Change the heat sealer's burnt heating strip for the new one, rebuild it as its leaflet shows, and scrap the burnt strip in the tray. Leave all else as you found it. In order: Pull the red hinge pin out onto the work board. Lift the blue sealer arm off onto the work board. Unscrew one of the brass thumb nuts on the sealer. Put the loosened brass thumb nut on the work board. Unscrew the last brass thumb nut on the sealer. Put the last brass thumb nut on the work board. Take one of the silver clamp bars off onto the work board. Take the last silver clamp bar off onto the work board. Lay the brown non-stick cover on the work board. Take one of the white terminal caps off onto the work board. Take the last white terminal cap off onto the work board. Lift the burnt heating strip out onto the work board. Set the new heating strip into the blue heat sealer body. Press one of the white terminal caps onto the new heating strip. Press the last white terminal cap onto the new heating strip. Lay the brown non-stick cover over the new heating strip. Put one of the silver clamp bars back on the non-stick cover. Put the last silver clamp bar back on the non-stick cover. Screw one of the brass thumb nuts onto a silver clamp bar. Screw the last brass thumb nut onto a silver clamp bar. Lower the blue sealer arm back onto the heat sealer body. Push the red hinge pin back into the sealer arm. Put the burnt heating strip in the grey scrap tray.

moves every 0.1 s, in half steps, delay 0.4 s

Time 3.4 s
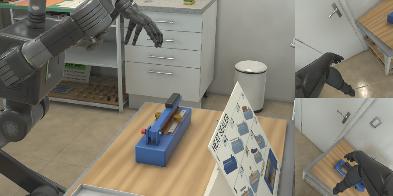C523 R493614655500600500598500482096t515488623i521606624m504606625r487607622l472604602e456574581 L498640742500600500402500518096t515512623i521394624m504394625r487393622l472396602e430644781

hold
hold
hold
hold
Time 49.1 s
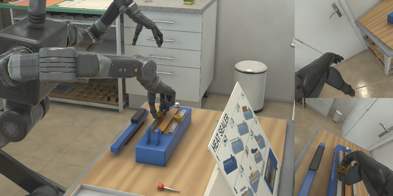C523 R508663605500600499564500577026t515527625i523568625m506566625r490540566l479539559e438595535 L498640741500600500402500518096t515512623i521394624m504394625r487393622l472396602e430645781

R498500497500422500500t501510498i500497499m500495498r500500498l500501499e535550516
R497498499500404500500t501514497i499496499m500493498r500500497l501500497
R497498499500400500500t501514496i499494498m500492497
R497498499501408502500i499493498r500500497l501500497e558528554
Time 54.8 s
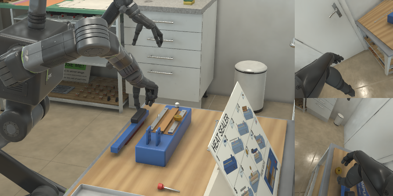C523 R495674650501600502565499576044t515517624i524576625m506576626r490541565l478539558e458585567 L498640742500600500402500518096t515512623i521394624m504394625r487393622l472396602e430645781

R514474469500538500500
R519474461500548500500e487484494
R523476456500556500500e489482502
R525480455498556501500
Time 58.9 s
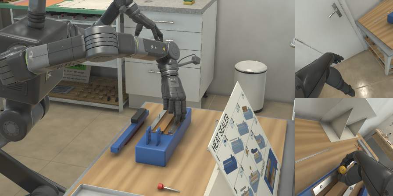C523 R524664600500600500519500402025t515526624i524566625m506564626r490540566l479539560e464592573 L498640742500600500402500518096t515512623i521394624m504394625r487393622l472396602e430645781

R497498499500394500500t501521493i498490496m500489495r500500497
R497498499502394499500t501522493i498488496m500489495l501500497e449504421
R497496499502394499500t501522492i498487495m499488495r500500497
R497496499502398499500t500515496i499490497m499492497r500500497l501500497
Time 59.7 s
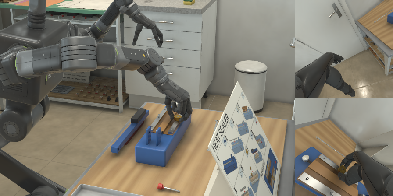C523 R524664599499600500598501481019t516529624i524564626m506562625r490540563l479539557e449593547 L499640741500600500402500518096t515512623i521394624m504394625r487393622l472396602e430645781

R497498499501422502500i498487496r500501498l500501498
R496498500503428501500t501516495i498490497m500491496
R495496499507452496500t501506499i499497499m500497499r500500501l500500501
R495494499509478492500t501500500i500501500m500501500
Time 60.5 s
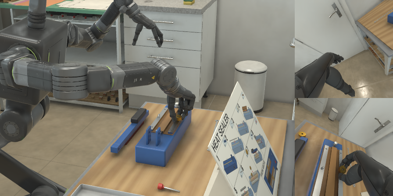C523 R524664600501600501565499576019t515529624i524564626m506562626r491541558l479540552e445608537 L499640741500600500402500518096t515512623i521394624m504394625r487393622l472396602e430645781

R525490506511500491500t500489499i500510499m500512499r500500502l500500502
R541492506t500490499i500509500
R542498517502500499500t500493499r500500502l500500502
R535498528m500502500r500500502
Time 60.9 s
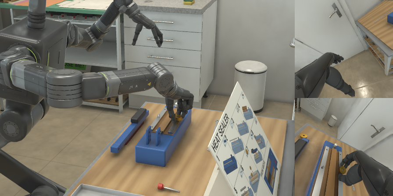C523 R524664600508599510563487577025t515525625i524566626m506565626r491540559l479540554e442612533 L498640741500600500402500518096t515512623i521394624m504394625r487393622l472396602e430645781

R512498540t501502500l500500502
R492498542t502506500r499500502
R469498534t505508501r499500502l500500502
R455498522t510509501r500500502
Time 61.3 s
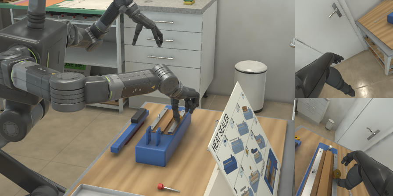C523 R531662602512598515562481576050t515511624i524576626m506576625r491540561l478540556e445615536 L498640741500600500402500518096t515512623i521394624m504394625r487393622l472396602e430645781

R449500500t516506502r500500502
R455502478t517497502l501500501e469492472
R478504455t510493501e475498477
R502502452t503493501
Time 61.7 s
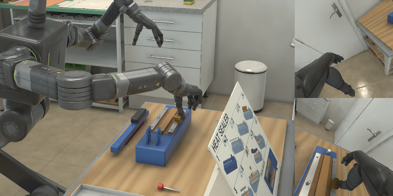C523 R532662608513598515562481576049t503512623i524576626m506577625r490540564l478540558e448614539 L499640741500600500402500518096t515512623i521394624m504394625r487393622l472396602e430645780

R525500467t497497500
R536500483t493498500
R541498506
R535498524t490506500
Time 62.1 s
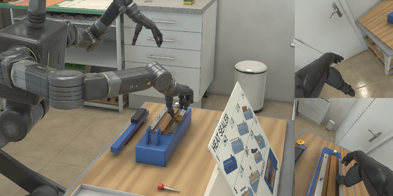C523 R525662606512598515562481576042t521520624i524576626m506577625r490540565l479540559e442613534 L498640742500600500402500518096t515512623i521394624m504394625r487393622l472396602e430645781

R514498540t493509500
R492498546t497510500
R469496537t501509500
R455496522t506507500e485482486
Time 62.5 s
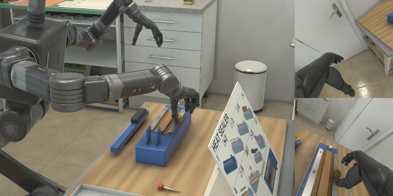C523 R530662601512598515562481576053t519509624i524576626m506577625r490540566l479540559e445615536 L498640741500600500402500518096t515512623i521394624m504394625r487393622l472396602e430645781

R453500495t509501500
R461502474t508495501
R482502457t506492501
R502500452t501490501
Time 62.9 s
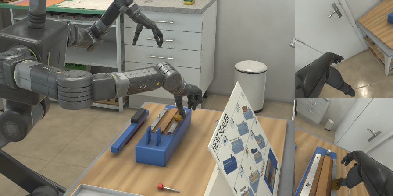C523 R532662609512598515562481576041t507520624i524576626m506577625r490540566l479540559e448614539 L499640741500600500402500518096t515512623i521394624m504394625r487393622l472396602e430645781

R523500461t497488501
R537502476t492488501
R542500501t491493501
R538500524t489501500
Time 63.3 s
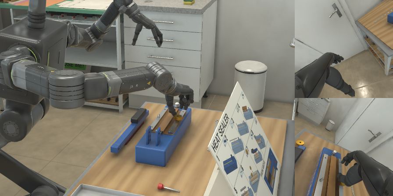C523 R525662606512598515562481576035t520526623i524576626m506577625r490540566l479540559e443613534 L498640742500600500402500518096t515512623i521394624m504394625r487393622l472396602e430645781

R514498540t492506500e523490523
R492498546t495509500
R470496536t500510500
R457496525t507510500
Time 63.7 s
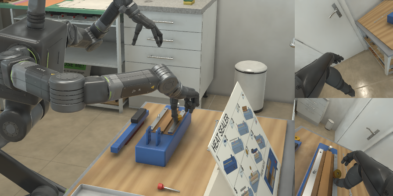C523 R530662601512598515563481576054t519508625i524576626m506577625r490540566l479540559e444615536 L498640741500600500402500518096t515512623i521394624m504394625r487393622l472396602e430645781

R461498513t513506501
Rt514499502
Rt511494502
Rt506495501
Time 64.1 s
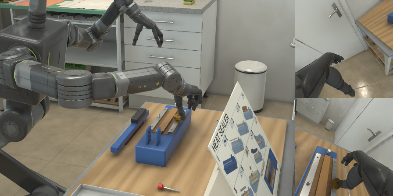C523 R532662608512598515562481576048t502514623i524576626m506577625r490540566l479540559e448613539 L499640741500600500402500518096t515512623i521394624m504394625r487393622l472396602e430645780

Rt500496500
R493498492t497498500
R481496479t496498500
R480496463t496498500
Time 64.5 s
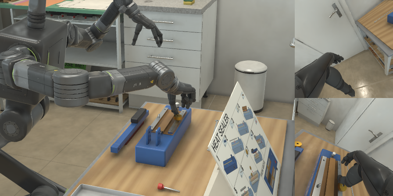C523 R527662610512598515562481576041t516521624i524576626m506577625r490540566l479540559e446613537 L498640742500600500402500518096t515512623i521394624m504394625r487393622l472396602e430645781

R493498453t495496500
R514500457t495495500
R533500469t493495500e513506511
R543498491t492499499e525502522
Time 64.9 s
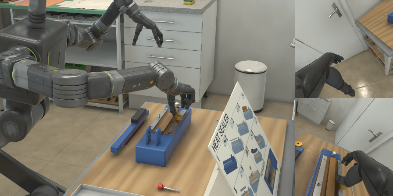C523 R526662609512598515562481576041t518521624i524576626m506577625r490540566l479540559e445613536 L499640742500600500402500518096t515512623i521394624m504394625r487393622l472396602e430645781

R540496516t493503499e532498530
R523498535t499504500
R502496543t502504500
R481496534t503503500
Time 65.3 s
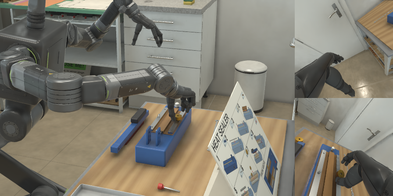C523 R527662602512598515563481576049t517512625i524576626m506577625r490540566l479540559e443614534 L498640741500600500402500518096t515512623i521394624m504394625r487393622l472396602e430645781

R461496525t506504500
R454500504t508501501
R454502481t509496501
R470502462t506493501
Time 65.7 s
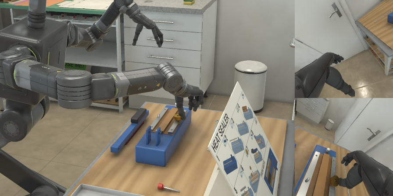C523 R533662606512598515562481576047t509515624i524576626m506577625r490540566l479540559e448614539 L499640742500600500402500518096t515512623i521394624m504394625r487393622l472396602e430645780

R490502452t503491501
R514502457t499490501e494506494
R533502469t496491501
R542500489t492494501
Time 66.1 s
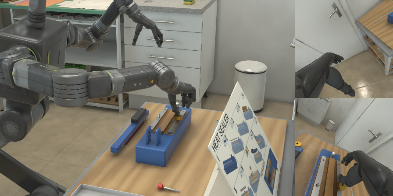C523 R526662609512598515562481576037t516525623i524576626m506577625r490540566l479540559e445612536 L498640742500600500402500518096t515512623i521394624m504394625r487393622l472396602e430645781

R540498513t491501500
R524498532t492506500
R503496545t496509499
R481496539t500511500
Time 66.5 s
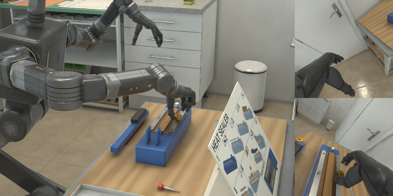C523 R527662602512598515562481576050t523512625i524576626m506577625r490540566l479540559e443614534 L498640741500600500402500518096t515512623i521394624m504394625r487393622l472396602e430645781

R462496530t505511500
R452498510t511508501e480482482
R453502484t513500501
R470502462t510495501
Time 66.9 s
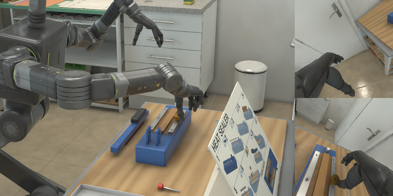C523 R533662606512598515562481576052t508509624i524576626m506577625r490540566l479540559e448614539 L499640741500600500402500518096t515512623i521394624m504394625r487393622l472396602e430645781

R492504451t506492501
R514502457t501492501
R534500471t497493501
R543498493t494496500
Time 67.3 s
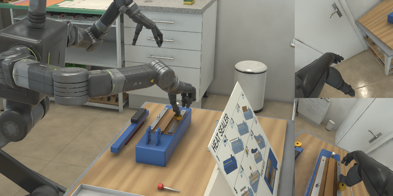C523 R526661609512598515562481576035t514527623i524576626m506577625r490540566l479540559e445611536 L498640742500600500402500518096t515512623i521394624m504394625r487393622l472396602e430645781

R540500516t492502500
R523498535t495506499
R500498544t498507500
R478496538t501506500e503482505
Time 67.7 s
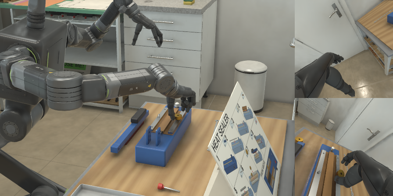C523 R527662602512598515562481576049t523513625i524576626m506577625r490540566l479540559e443613534 L498640741500600500402500518096t515512623i521394624m504394625r487393622l472396602e430645781

R461498528t504504500
R452500505t508500500
R456502480t506496501
R475500461t504495501
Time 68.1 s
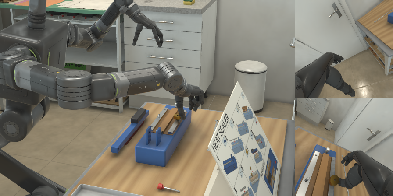C523 R533662606512598515562481576047t510515624i524576626m506577625r490540566l479540559e448614539 L499640741500600500402500518096t515512623i521394624m504394625r487393622l472396602e430645781

R495500456t501496501
R514498461t498496500
R533498474t496499500
R541498494t495501499
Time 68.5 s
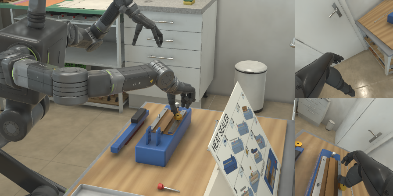C523 R526662609512598514562481576041t516521624i524576626m506577625r490540566l479540559e444611536 L498640742500600500402500518096t515512623i521394624m504394625r487393622l472396602e430645781

R536498518t496504499
R521496536t498505500e527494526
R500496544t501505500e517488518
R480496537e506484506
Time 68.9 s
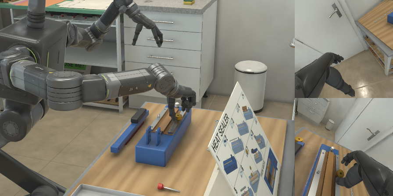C523 R527662601512598515562481576049t518513625i524576626m506577625r490540566l479540559e443614534 L498640741500600500402500518096t515512623i521394624m504394625r487393622l472396602e430645781

R462498527t504502500e490484492
R455500503t505498501
R458500480t504496501
R473500462t502494501
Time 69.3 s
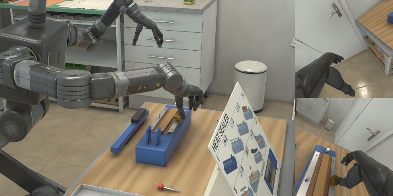C523 R533662606512598515562481576044t511517624i524576626m506577625r490540566l479540559e448613539 L499640741500600500402500518096t515512623i521394624m504394625r487393622l472396602e430645781

R494500455t499494500
R510500457t497495500
R515500463t496497500
R505502476494500506500t496500500
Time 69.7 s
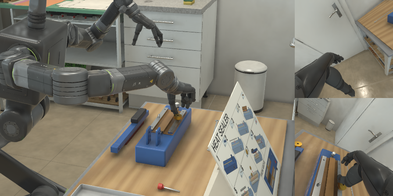C523 R526662609512598515562481576040t517522624i524576626m506577625r490540566l479540559e444611536 L498640742500600500402500518096t515512623i521394624m504394625r487393622l472396602e430645781

R488504491483500515500t498501500
R479504501478500518500t499502500
R485502502t500502500
R493500500
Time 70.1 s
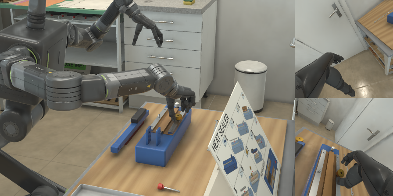C523 R526662601512598515562481576047t517515624i524576626m506577625r490540566l479540559e442613533 L498640741500600500402500518096t515512623i521394624m504394625r487393622l472396602e430645781

hold
Rt500501500
hold
hold
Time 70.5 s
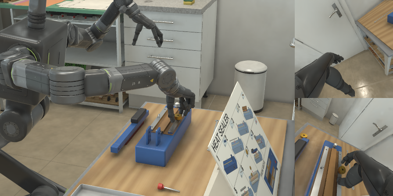C523 R524663600503600504563494577046t515516625i524576626m506577625r490540566l479540559e444610536 L498640742500600500402500518096t515512623i521394624m504394625r487393622l472396602e430645781

R500494504510500489500e489506490
R507490508521500481500
R524490505519500484500
R537494504
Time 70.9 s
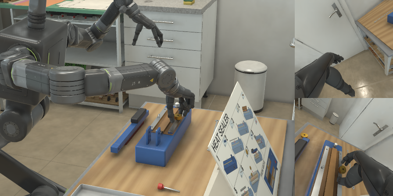C523 R524663599503600504564495577045t515517625i524576626m506577625r490540566l479540559e444610535 L498640741500600500402500518096t515512623i521394624m504394625r487393622l472396602e430645781

R542498517
R533498529502500499500
R512498540t502503500
R490496543t504503500e513488513
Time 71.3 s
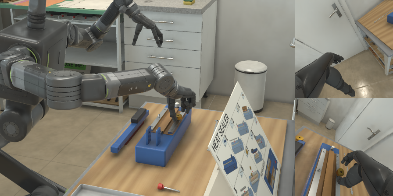C523 R527662601512598514562482576045t515517625i524576626m506577625r490540566l479540559e442612533 L498640741500600500402500518096t515512623i521394624m504394625r487393622l472396602e430645781

R468496533e497480499
R456500516t506499500e486484488
R456500489t504496500e474492476
R464502470e469498472
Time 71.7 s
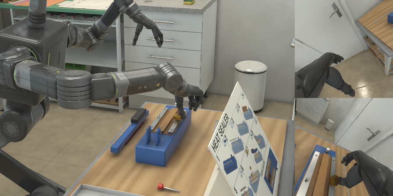C523 R533662606512598515562481576044t511518624i524576626m506577625r490540566l479540559e447614539 L499640742500600500402500518096t515512623i521394624m504394625r487393622l472396602e430645781

R485500458t500495500
R502498457t498496500
R525498467t497497500
R536498483t496500500
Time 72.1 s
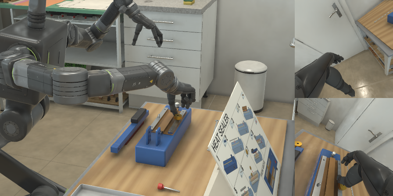C523 R526662609512598515562481576042t518520624i524576626m506577625r490540566l479540559e445611537 L498640742500600500402500518096t515512623i521394624m504394625r487393622l472396602e430645781

R539498507t496502500
R532496527t497505500
R512498540
R490498543t502504501
